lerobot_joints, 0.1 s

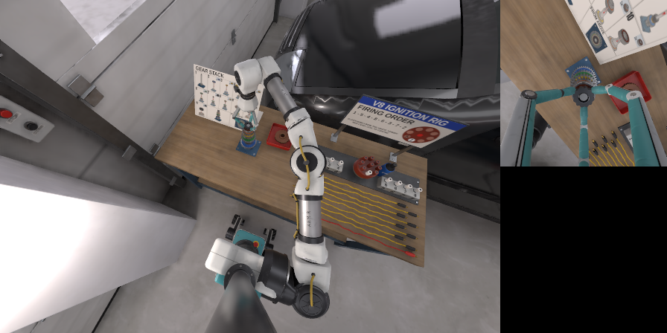R joints 123 -14 -107 34 -59 97 -71, 622 203 223, 0 0 -100, 46 -89 0, 35, tips 0 -24 198, 21 11 199, -20 13 199. Torso joints 232. Camera 166 18 928, 33 13 -93, 35 -94 0
{"j1.pos": 122.6, "j2.pos": -14.0, "j3.pos": -107.1, "j4.pos": 34.5, "j5.pos": -58.7, "j6.pos": 96.7, "j7.pos": -70.7, "grip.pos": 20, "thumb_x.pos": 0.0, "thumb_y.pos": -23.9, "thumb_z.pos": 198.5, "index_x.pos": 21.1, "index_y.pos": 11.5, "index_z.pos": 198.9, "middle_x.pos": -20.2, "middle_y.pos": 12.6, "middle_z.pos": 198.7, "t1.pos": 231.8}

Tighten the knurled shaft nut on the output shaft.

{"j1.pos": 123.0, "j2.pos": -14.1, "j3.pos": -108.6, "j4.pos": 34.3, "j5.pos": -57.0, "j6.pos": 96.3, "j7.pos": -35.6, "grip.pos": 12, "thumb_x.pos": 0.0, "thumb_y.pos": -2.1, "thumb_z.pos": 191.6, "index_x.pos": -7.6, "index_y.pos": -4.0, "index_z.pos": 187.8, "middle_x.pos": 5.8, "middle_y.pos": -5.4, "middle_z.pos": 187.7, "t1.pos": 231.9}
